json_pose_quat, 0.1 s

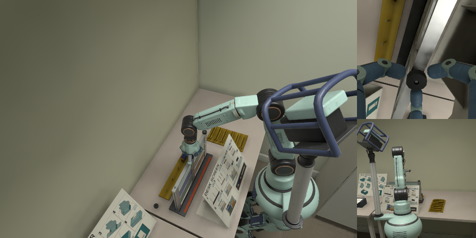R 410 57 249, 0 0 -100, -93 37 0, 34, tips 0 -25 133, 22 12 132, -21 12 132. Base. Camera 213 721 1266, 24 -65 -72, -96 -27 -8
{"arm": {"position": [0.410, 0.057, 0.249], "rotation": [0.003, -0.563, 0.827, 0.000], "gripper": 0.034, "thumb": [0.000, -0.025, 0.133], "index": [0.022, 0.012, 0.132], "middle": [-0.021, 0.012, 0.132]}, "base": [0.000, 0.000, 0.000]}

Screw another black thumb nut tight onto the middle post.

{"arm": {"rotation": [0.003, -0.552, 0.834, 0.000], "gripper": 0.025, "thumb": [0.000, -0.020, 0.133], "index": [0.018, 0.010, 0.132], "middle": [-0.017, 0.010, 0.132]}}
